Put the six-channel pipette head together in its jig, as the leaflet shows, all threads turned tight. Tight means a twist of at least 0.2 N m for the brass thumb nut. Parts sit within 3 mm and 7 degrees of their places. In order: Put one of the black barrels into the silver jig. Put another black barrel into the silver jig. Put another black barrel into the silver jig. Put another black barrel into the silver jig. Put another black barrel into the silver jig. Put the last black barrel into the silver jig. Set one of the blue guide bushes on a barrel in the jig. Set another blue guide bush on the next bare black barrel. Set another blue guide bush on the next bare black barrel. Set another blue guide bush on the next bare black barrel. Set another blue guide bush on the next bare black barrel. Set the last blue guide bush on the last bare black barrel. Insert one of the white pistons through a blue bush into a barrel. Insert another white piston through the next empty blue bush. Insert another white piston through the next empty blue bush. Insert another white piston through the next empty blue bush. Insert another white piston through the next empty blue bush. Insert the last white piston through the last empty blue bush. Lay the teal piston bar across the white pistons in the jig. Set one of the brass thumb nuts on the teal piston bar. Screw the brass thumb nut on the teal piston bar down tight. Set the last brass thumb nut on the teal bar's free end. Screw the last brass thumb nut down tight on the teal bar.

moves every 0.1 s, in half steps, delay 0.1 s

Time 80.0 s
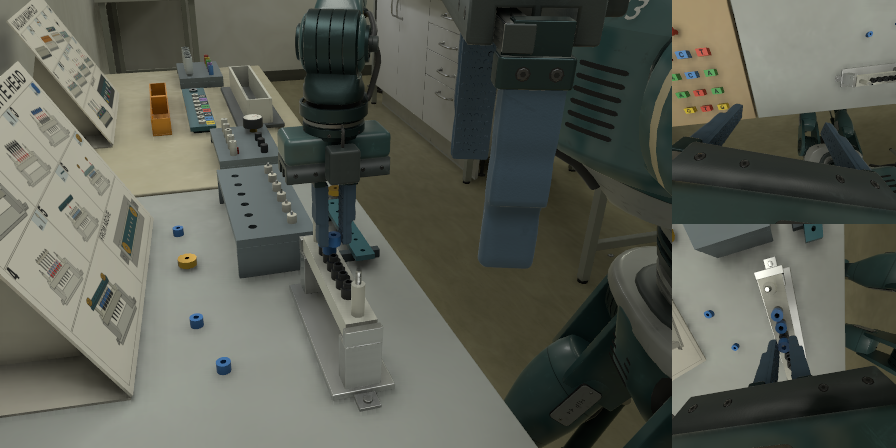C527 R498588405500600500596500528015e511505474 L517534320500600500506500600110e579496280

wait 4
R500508500
R500516500e498502494
R500516500
R500510500
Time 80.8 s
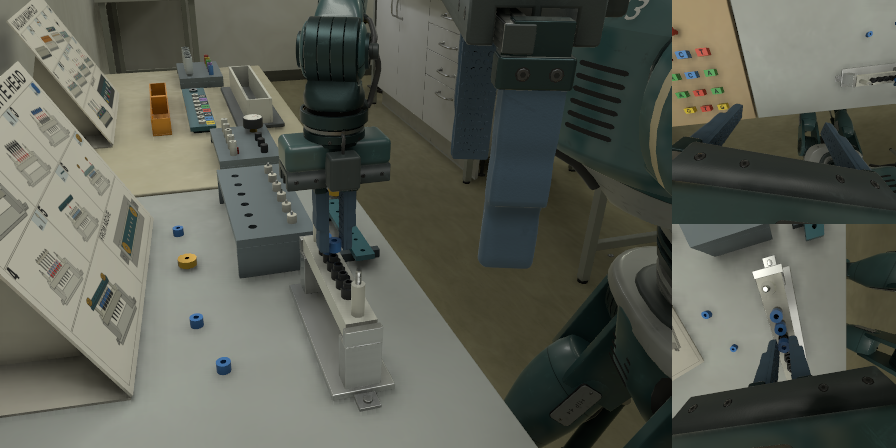C527 R498590405500600500596500528015e511505473 L517534320500600500506500600110e579496280

R500508500
hold
R499504498
R499504498
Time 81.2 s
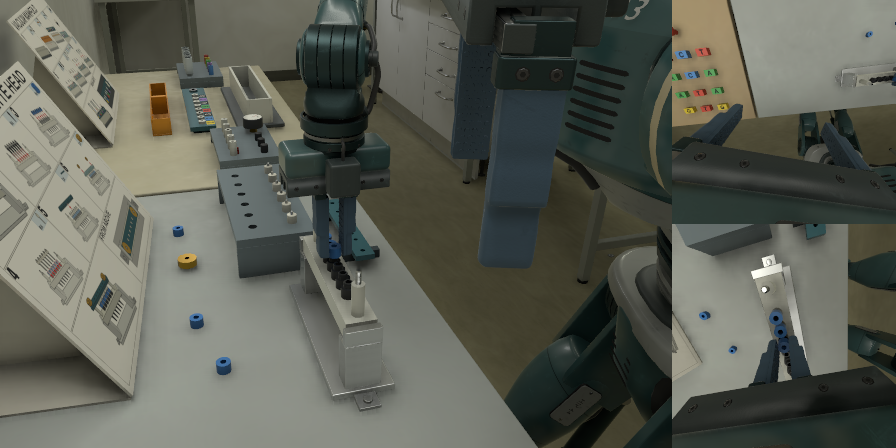C527 R498591405500600500596500528015e510506473 L517534320500600500506500600110e579496280

R500506500
R498506501
R500506500
R500504500
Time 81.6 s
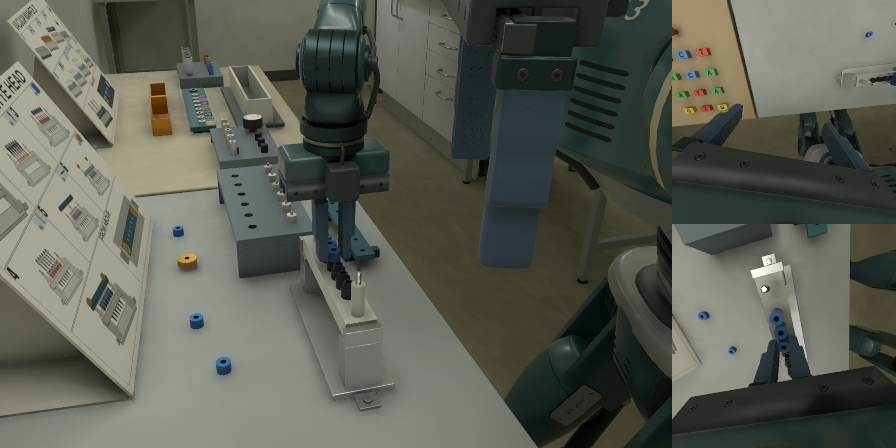C527 R498593405500600500596500528015e510507472 L517534320500600500506500600110e579496280

R501504502
hold
hold
R500502500500500500513
hold
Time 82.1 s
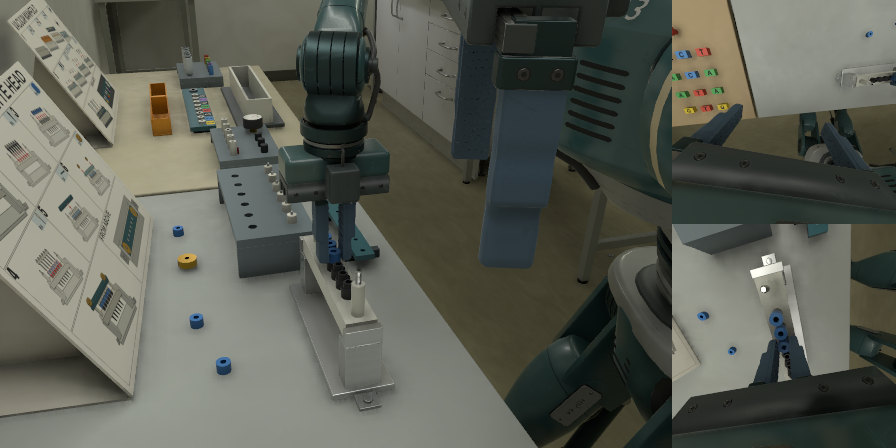C527 R498593405500600500596500528016e510507472 L517534320500600500506500600110e579496280

hold
hold
R500492500
R499478498
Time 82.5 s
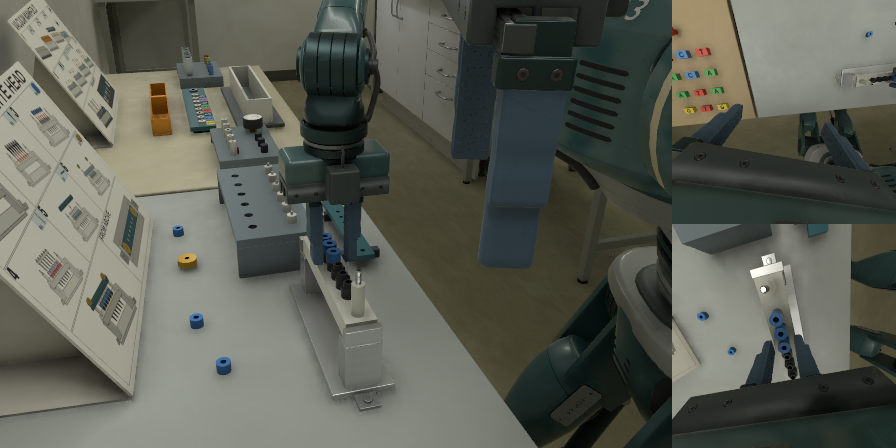C527 R498593405500600500596500528028e510507472 L517534320500600500506500600110e579496280

R485466491
R462460477
R440466462
R425478453
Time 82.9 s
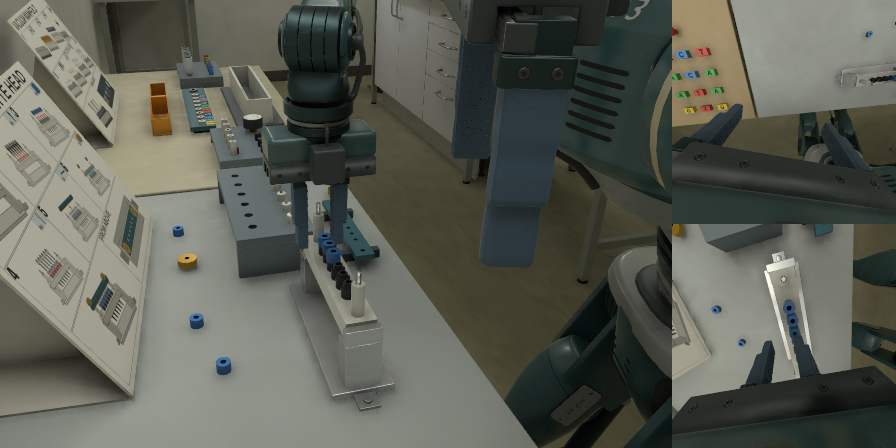C527 R493586401500600500596500528028e510505471 L517534320499600500506500600110e579496280

R417494448
R420512449
R428534454
R441558464
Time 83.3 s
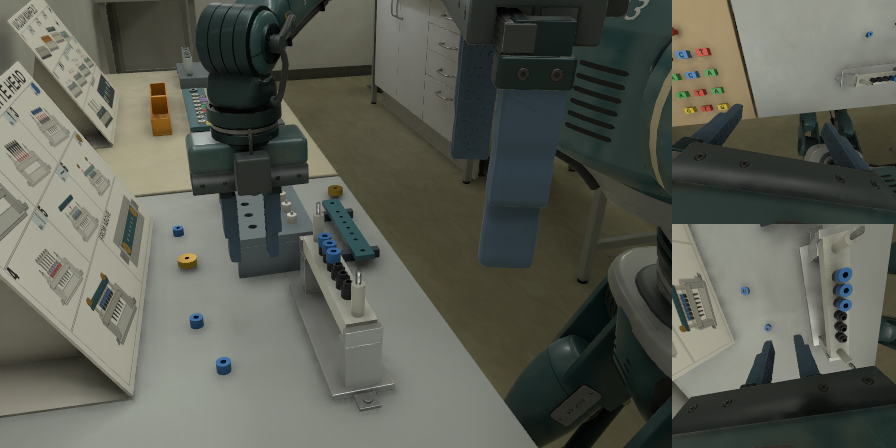C527 R476586390500600500596500528028e508512458 L517534320499600500506500600110e579496280

R458576475
R474586486
R486582493
R492568495
